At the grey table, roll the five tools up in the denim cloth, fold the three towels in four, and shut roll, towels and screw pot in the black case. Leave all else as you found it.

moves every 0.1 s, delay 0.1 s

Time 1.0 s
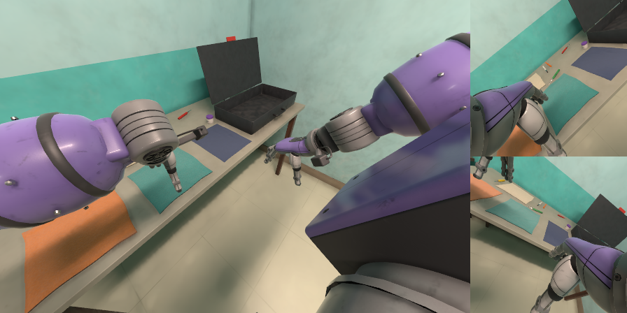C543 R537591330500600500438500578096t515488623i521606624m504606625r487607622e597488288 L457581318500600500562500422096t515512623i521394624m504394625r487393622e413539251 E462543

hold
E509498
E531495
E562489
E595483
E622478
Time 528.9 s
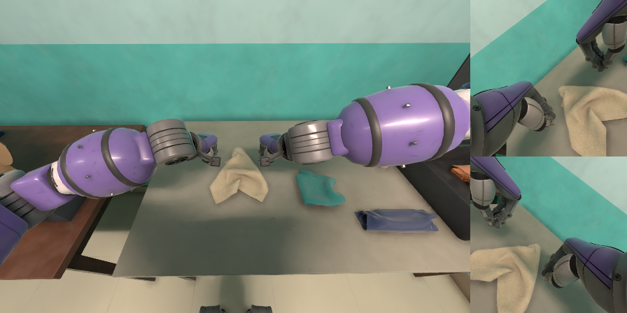C549 R525596329499600506478494597000t513546622i522550625m503551626r487551622e599520284 L482596329501600506478506403000t514456624i522448626m504450624r487449622e405563277 E500549

R502473519503503501500e498484498 L498473520503497500500m499500501e505486512
R502473520503503500500 L498473521503497500500e505485512
R502473522503503500500 L498473521503497500500
R502472523503503501500 L498472522503497499500
R502474523503503500500 L499473523503497499500i499502499
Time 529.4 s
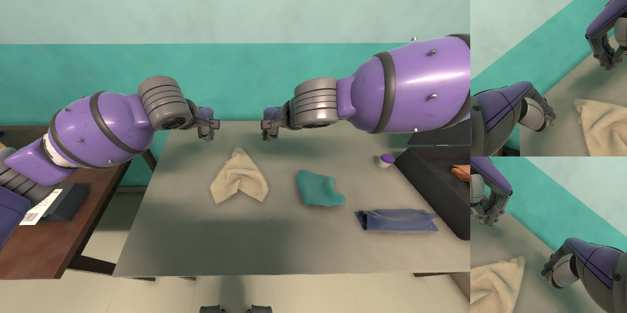C549 R526580340498599511484489598000t513546622i523550625m503551626r487551622e598511282 L481581340502599511484511402000t514456624i522448626m503451625r487449622e408555283 E500549

R501473524503503500500 L499473524504497500500t500498499
R500473525503503500500t500499499e492488502 L499473525503497500500
R500474524503503501500e492489502 L499474524503497500500
R500484514e495493501 L500484514
R500494505 L500494505
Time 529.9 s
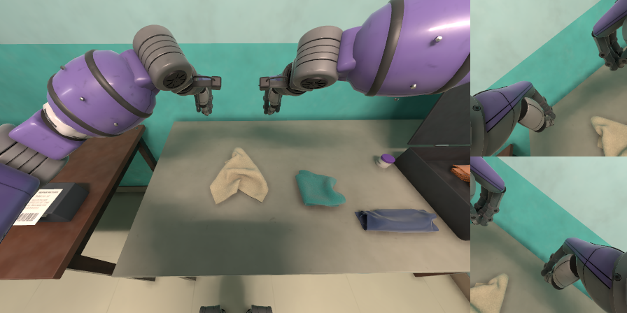C549 R527566353498599516489484598000t513546622i523550625m503551626r487551622e594506283 L480566353502599516489516402000t514456623i522448626m503451625r487449622e413549289 E500549

R500500500501500500500 Li500502500
hold
hold
Li500502499
Lt500499499
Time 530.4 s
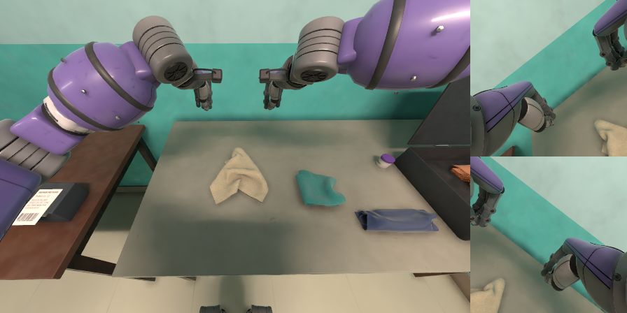C549 R527564355498598517490482598000t513545621i523550625m503551626r487551622e594505283 L480564355501599517490517402000t514456623i522448626m503451625r487449622e414548289 E500549

R500501500
Lt500498499m501500500
hold
hold
R500513488498499499500t501497501i500503501m500502500r500503500 L501513489499501500500t500501500i500499500m500497500r500497500
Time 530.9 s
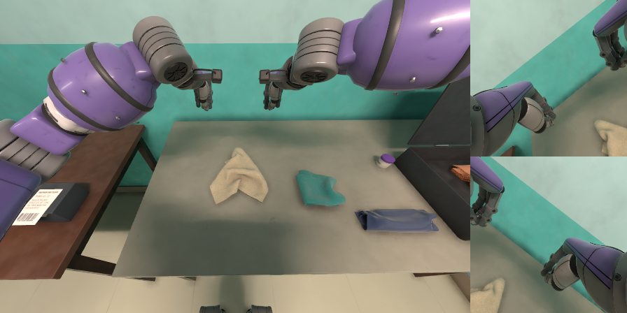C549 R527564355498598517490482598000t513545621i523550625m503551626r487551622e594505283 L480564355501599517490517402000t514457623i522448626m504451625r487449622e414548289 E500549

R499526477497499499500t500484503i502514503m500513502r500509500 L501526477497503500500t500513502i502487502m499488502r500491500
R499530473497499500500t500471502i501527502m499524501r500525501 L501531473496504500500t500527501i501474502m500478501r500474501e488513488
R498528474496498500500t500470501i500524501m500527500r500527500 L501529473496503500500t500529500i501470500m500477500r500473500e489511488
R498530473496498499500t501481500i499517500m501518499 L501530473496503501500i498482498e490512488
R498531473496499499500i498508498 L502531473496504501500t500509499i498494498m500489499
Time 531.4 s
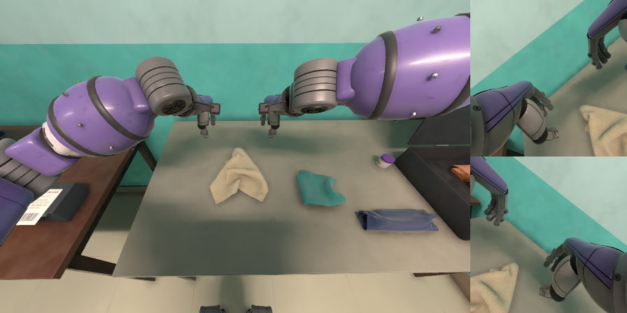C549 R526578342499599512487488598045t513516624i524576628m502577626r487576622e597510283 L481578342502599512485512402044t514483624i523421627m504428626r487423622e409554284 E500549

R499530474496499500500t501498500m501502499e502512502 L502529474496504501500
R499531473496498500500e502512502 L501530472496503501500t501500501e496507493
R499530474496498499500 L501530473497503500500e492512486
R498529474496499499500t501501500 L501529473497504500500t501499501i499501500
R497529474496499500500t501501501i499499500m501499500 L501529473496504501500
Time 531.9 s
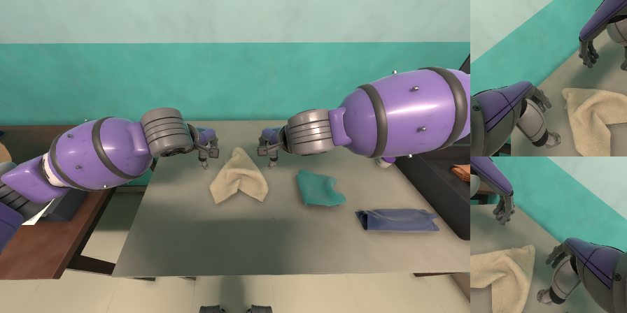C549 R526594328500600505484495599054t514512624i522581626m503581625r487581622e598517284 L481594327501600506478506403053t515488624i522419626m504420625r487419622e405560278 E500549

R499529475496498500500 L501529475496503501500t500499500
R500517485 L501517485
L501506494499501500500
hold
L500500501
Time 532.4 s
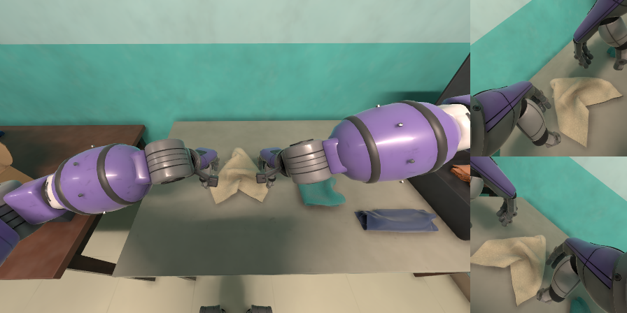C549 R525604319500600501482499598052t515513625i521580626m504580625r487581622e598524285 L482604318500600502474502403052t515487625i521420626m504420625r487419622e403566272 E500549

R500500500
hold
R498507500500498500500 L503507499500502500500
R494519499500495500500 L509519497500505500500
R492526498500492500500 L513526496500508500500
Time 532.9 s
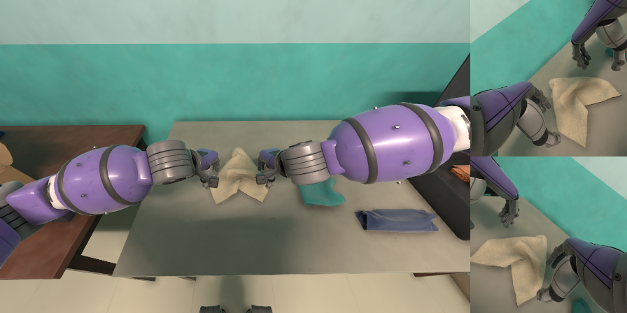C549 R524606319500600501480499598052t515513625i521580626m504580625r487581622e598524285 L483606318500600501472501404052t515487625i521420626m504420625r487419622e403566272 E500549

R492526499500491500500e492513506 L513526497500509500500
R493524499500491500500e494514504 L511524497500508500500
R494522499500491500500e501520499 L509523497500508500500
R497518499500493500500e502519497 L506518498500508500500
R498515499500494500500 L504514498500507500500
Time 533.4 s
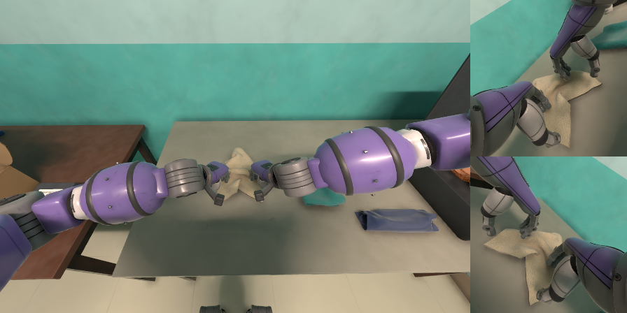C549 R520619318500600501464499593052t515513625i521580626m504580625r487581622e595533287 L489619316500600501457501410052t515487625i521420626m504420625r487419622e406571271 E500549

R499512500500495500500 L502512499500505499500
R500511500 L500512500
R500509500 L500509500
R500508500 L500508500
R500506500 L500506500
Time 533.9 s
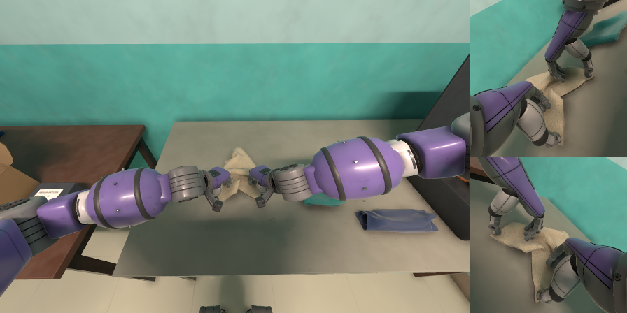C549 R520626318500600501459499591052t515513625i521580626m504580625r487581622e595539287 L490626316501600501452501413052t515487625i521420626m504420625r487419622e406573269 E500549

R500504500 L500504500
R500503500 L500503500
Ri500500499
R500503500t501501499m499501500
hold
Ri500501500 Li501500499
Rt500505500i500495500m500496500r500495500 Lt500495500i500505500m500505501r500505500
Lm500505500
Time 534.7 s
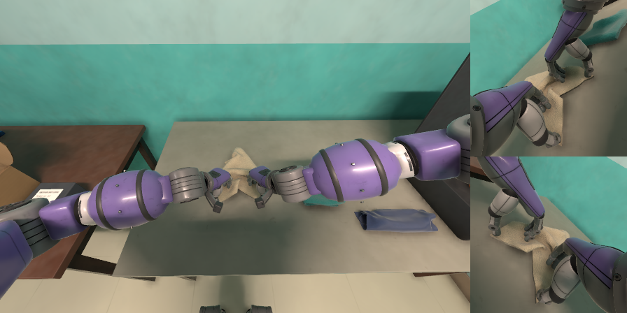C549 R520627319500600501459499591052t515513624i521580625m504580625r487581622e595540287 L490627316501600501452501412052t515487624i521420625m504420625r487419622e406574269 E500549

Rm500495500r500495500 Li500505500m500505500r500505500
Rt500504500i500496500m500496500r500495500 Lt500495500i500505500m500506500r500505500
Ri500496500m500496500r500495500 Li500506500r500505500
Rt500504500i500496500m500496500r500495500 Lt500495500m500505500r500505500
Rt500504500i500496500m500496500r500495500 Lt500495500i500506500m500505500r500505500
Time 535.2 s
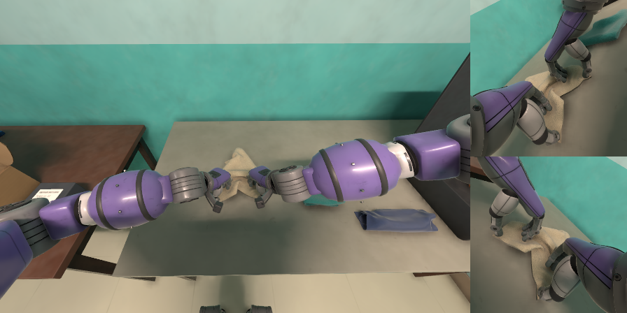C549 R520627319500600501459499591041t515518624i521574625m504574625r487574622e595540287 L490627316501600501452501412040t515483625i521427626m504428625r487427622e406574269 E500549

Rm500496500r500495500 Lt501495500i500506500m500505500r500505500
Rt500504500i500497500m500496500r500495500 Lt501494500i500506500m500505500r500505500
Rt500504500i500497500m500496500r500494500 Lt501494500i500506500m500505500r500505500
Rt500504500i500497500m500496500r500494500 Lt500494500i500506500m500505500r500505500
Rt500504500i500497500m500496500r500494500 Lt500494500i500507500m500505500r500505500
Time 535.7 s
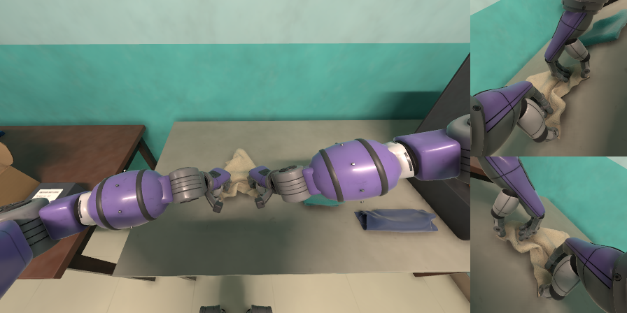C549 R520627319500600501459499591031t515522624i521569625m504567625r487567622e595540287 L490627316501600501452501412026t515477625i521435626m504435625r487435622e406574269 E500549

Rt500504500i500497500r500494500 Lt500494500i500507500m500505500r500505500
Rt500504500i500497500m500496500r500494500 Lt500494500i500507500m500505500r500506500
Rt500504500i500497500r500494500 Lt500493500i500507500m500505500r500506500
Rt500505500i500497500m500496500r500494500 Lt500493500i500508499m500505500r500506500
Rt500505500i500497500m500496500r500494499 Lt500493499i500508498m500506500r500506500
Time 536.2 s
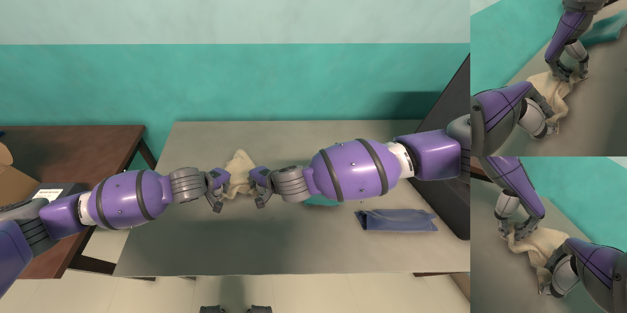C549 R520627319500600501459499591022t515527624i521565625m504562625r487558622e595540287 L490627316501600501452502413010t515469625i521445627m504443626r487443622e406574269 E500549

Rt500505500i500497501m500496501r500493499 Lt500492499i500507498m500506500r500506500
Rt501505500i500497501m500496501r500494500 Lt501496499m500506499r500506500
Rt501505500i500496500m500496500r500495500 Li500502499m500507499r500505499
Rt500505500i500494500m500494500r501496500 Lt501489497i499506498m501503498
Rt500506500i500494500m500494500 Lt502478493i498512496m501505497
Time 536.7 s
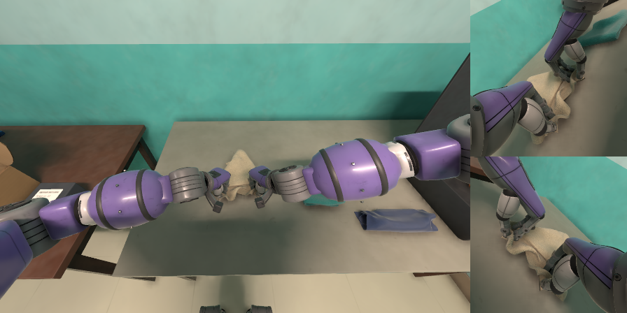C549 R520626319500600501459499591011t515533625i521560626m504557626r487550622e595540287 L490626317501600501452502413003t514468625i521449626m503449626r487452622e406574269 E500549

Rt500507500i500494500m500494500 Lt504467487i498517492m501507495
Rt501506499i500493499m500493499 Lt504466485i498519491m501509495
Rt501503499i500492499m500498499 Lt504468486
Ri500492498
Rt501511497i500494498m501496498
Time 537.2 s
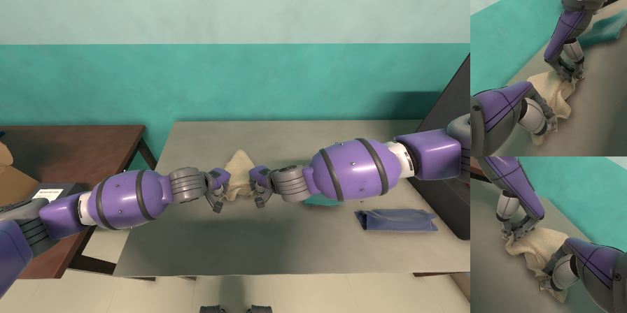C549 R520626319500600501459499591006t514533626i521554627m503552627r488547622e595540287 L490627316501600501452501412001t515465625i521449626m505449625r487453621e406574269 E500549

Rt502522493i499490496m501492497
Rt504532488i498484493m501489496
Rt504535485i498482491m501489494
Ri498482492
hold
hold
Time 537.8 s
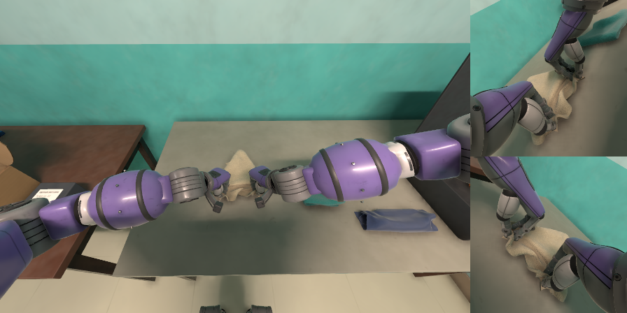C549 R520626319500600501459499591003t513535625i517553626m505551626r488547622e595540287 L490627316501600501452501412001t515465625i522449626m505449626r487453621e406574269 E500549

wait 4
R501500499500500500500 L499499500500499500500
R501496498500499500500 L499495501
R500492499 L499491502500498500500e499495505
R500489499500499500500e503489500 L499488502500498500500
R500486500500499500500e502487500 L498487502500498500500
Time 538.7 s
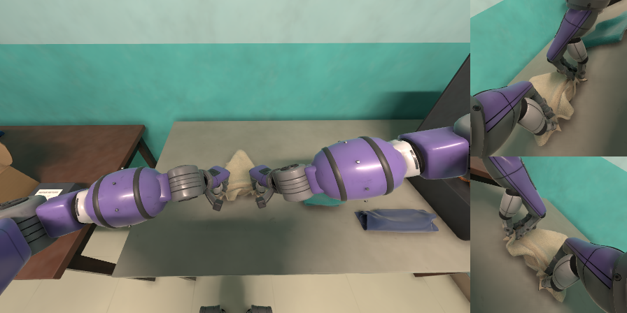C549 R520624318500600501458499591003t513535625i516553626m505551626r488547622e595538286 L490624317501600501454501411001t515465625i522449626m505449626r487453621e406572269 E500549

R500485500500499500500e503487499 L498485503500498500500
R500485500500499500500e502489499 L499485504500498500500
R500483502e504489498 L499483506
R500481505500500501500e503486498 L499481508500499500500
R501478509501500501500 L498478510501499500500
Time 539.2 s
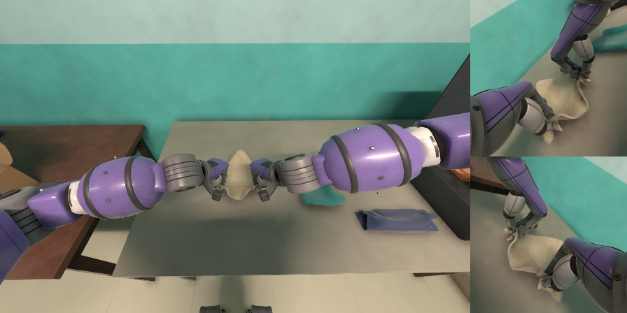C549 R520615319500600501457498590003t513535625i516553626m505551626r488547622e597532286 L489615319501600501456502410001t515465625i522449626m505449626r487453621e405569272 E500549

R502476513501501500500 L498476513501499500500
R502475515501501500500 L498475515501499500500
R502473519501501501500 L499472518501499499500
R502473520501501501500e499479498 L499473518501499499500
R502472520501501500500 L498473519501499500500
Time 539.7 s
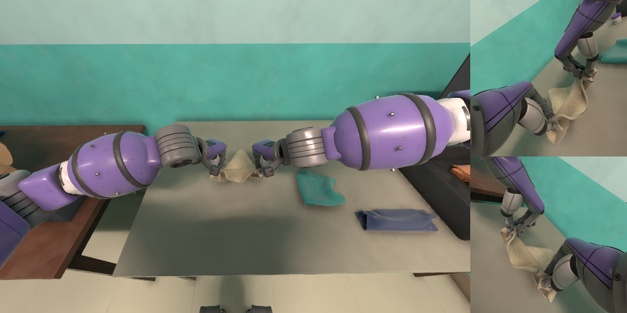C549 R521602327498600503458496591003t513535625i517553626m505552626r488547622e598523285 L488601327502600503458504409001t515465625i522449626m505449626r487453621e406564276 E500549

R501474519501501500500 L498474519501499500500
R501474520502501500500m500489495 L499474520502499499500
R501475520502501500500 L499475520
R501476520501502501500e495484499 L499476520501499500500
R501476521501501501500 L499475521502499500500
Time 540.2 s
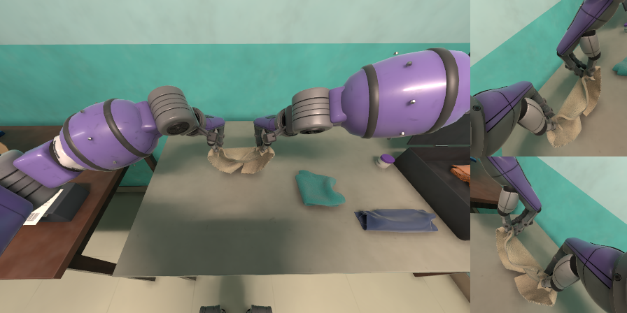C549 R521588338498600506460494591003t513535625i517553626m505552626r488547622e597514284 L487588338503600506460506409001t515465625i522449626m505449626r487453621e408557282 E500549

R501475523502501500500 L499475522502499499500
R501476523 L499477522501499499500
R501476523501501501500 L500476524501499500500
R501476524502501501500 L499476525502499500500
R501475526 L499475526502499499500
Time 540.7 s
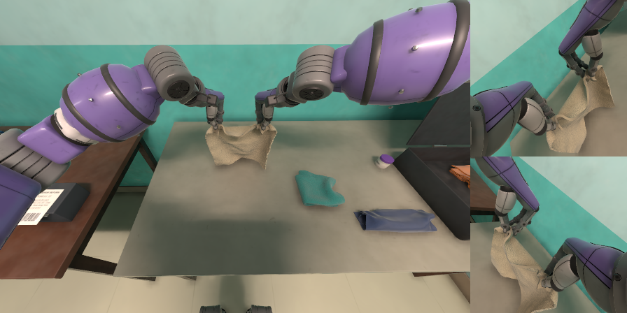C549 R522575350496600508462491592003t513535625i517553626m505552626r488547622e594507284 L487575351503600508462508408001t515465625i522449626m505449626r487453621e413551288 E500549

R500478524501501500500e489490503 L499478523502499499500
R500486516 L500486515501499500500e506489508
hold
R500498500
hold
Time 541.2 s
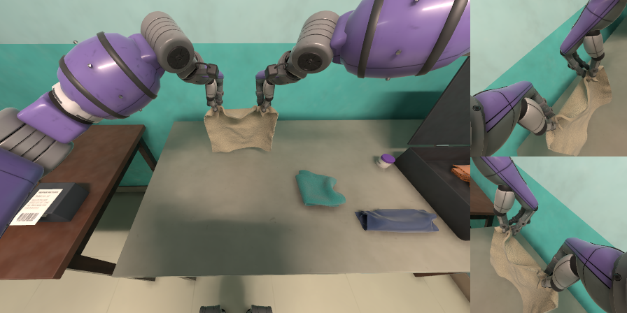C549 R522566358496599509462490592003t513535625i517553626m505552626r488547622e590503285 L487566358504599509463510408001t515465625i522449626m505449626r487453621e416545291 E500549

hold
hold
hold
R501501477 L500500477
R501501455499500500500 L500500455499500501500
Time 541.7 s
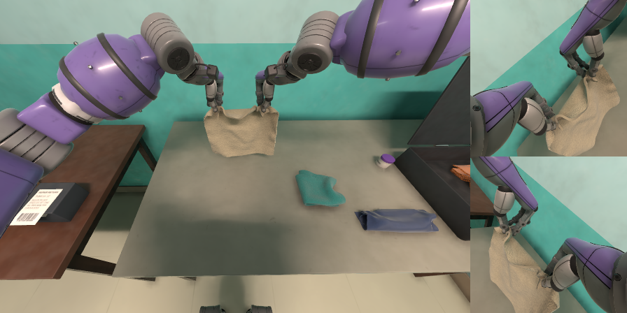C549 R522566357497599509463490592003t513535625i517553626m505552626r488547622e590503285 L487566357504599510463510408001t515465625i522449626m505449626r487453621e416545291 E500549

R500500448498500499500e518491482 L499500448498500501500
R500500450e514492484 L500501450497500501500
R500502456498500499500e514499487 L499503456497500501500
R500503460497500499500e515506490 L500503459497500501500
R500503464497500499500e511507493 L500502464497500501500
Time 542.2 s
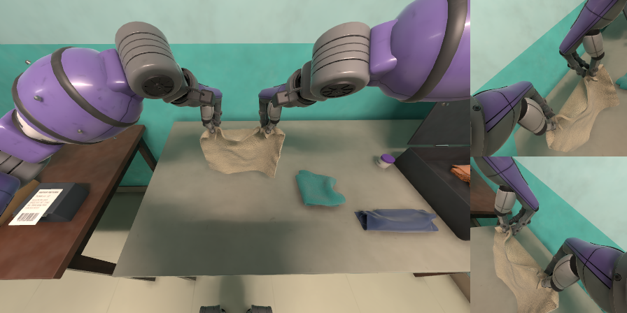C549 R522567331497600507462492592003t513535625i517553626m505552626r488547622e599501277 L487567332503600507463508407001t515465625i522449626m505449626r487453621e408547286 E500549

R500502468497500499500e509502493 L500503468497500501500
R500503472497500499500e504499495 L499503472497500501500
R500503477e503498496 L500503477
R500504482498500499500 L500504482498500501500
R501504487497500499500 L500504486497500502500
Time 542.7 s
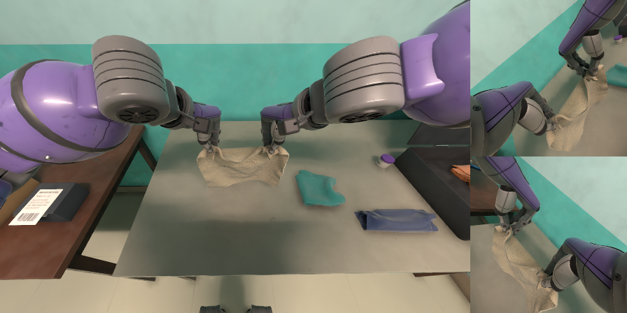C549 R522569316499600504462496593003t513535625i517553626m505552626r488547622e603502274 L487569316502600504463504407001t515465625i522449626m505449626r487453621e406547284 E500549

R500504491 L500504491
R500504496498500499500 L500504496498500501500
R500506501 L500506501499500500500
R500507506500500500500 L500507506
R500509511501500500500 L499509512
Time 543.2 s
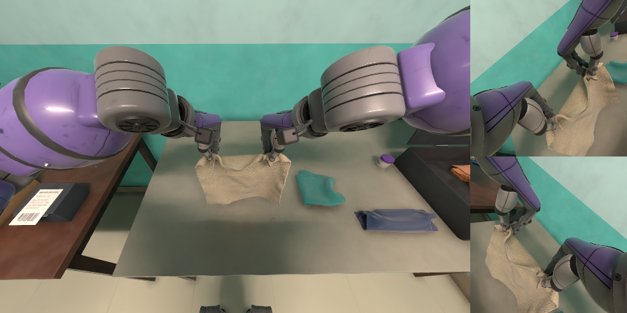C549 R522571313500600500462500593002t513535625i517553626m505551626r488547622e603503274 L487571313500600501463501407001t515465625i522449626m505449626r487453621e406548284 E500549

R501510516 L500510516501500500500
R501512520501500500500 L500512519
R500513522 L500512521
R500513523501500501500e494506508 L499513523501500499500
R500513523 L499514523502500499500
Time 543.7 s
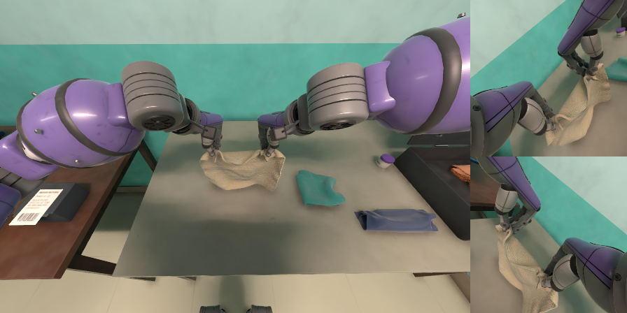C549 R522577323500600501462499593003t513535625i517553626m505551626r488547622e601507278 L487577323500600501463501407001t515465625i522449626m505449626r487453621e407551283 E500549

R500513521502500500500 L499514522
R500514520 L500513521e502502501
R501514519 L500513519502500500500
R501514518501500501500 L500514517
R501514516502500501500 L500514516502500499500
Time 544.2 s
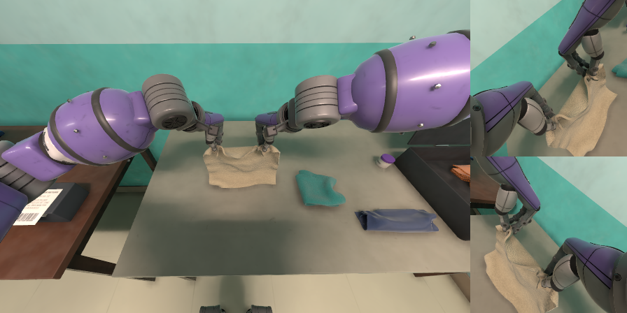C549 R522585334499600503462497593003t513535625i517553626m505551626r488547622e598511282 L487584334501600504463504407001t515465625i522449626m505449626r487453621e408554283 E500549

R500514516 L500515516
R500514516502501501500 L500515516502500499500
R500515516e493508507 L499515516
R501516515502500501500 L499515515
R501516515 L500515516502500499500
